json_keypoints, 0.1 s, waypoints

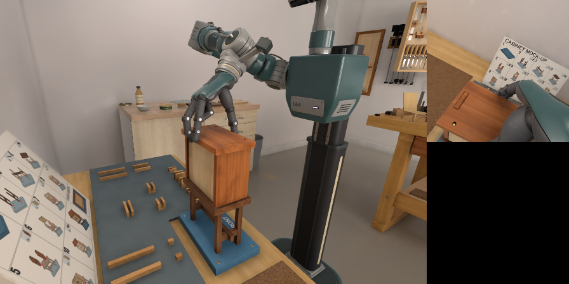R 538 107 278, 1 24 -97, 100 -1 1, 91, tips 15 -6 124, 24 101 126, 6 100 126, -10 43 56, -22 42 51. Base. Camera 788 511 418, -49 -81 -32, -86 52 2
{"arm": {"points": [536.5, 77.9, 394.6, 482.0, 107.1, 277.7, 593.2, 106.1, 278.5], "thumb": [15.3, -5.6, 124.4], "index": [24.0, 101.0, 125.8], "middle": [6.1, 100.3, 125.5], "ring": [-10.2, 42.7, 55.6], "little": [-22.0, 41.9, 50.7]}, "base": [0.0, 0.0, 0.000]}

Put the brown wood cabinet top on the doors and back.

{"arm": {"points": [536.3, 77.8, 393.9, 480.1, 107.0, 277.1, 594.3, 106.0, 277.7], "thumb": [15.4, -6.8, 124.4], "index": [24.2, 103.1, 125.6], "middle": [6.2, 102.6, 125.5], "ring": [-10.5, 42.2, 56.1], "little": [-21.5, 41.9, 50.7]}, "base": [0.6, 0.5, -0.001]}
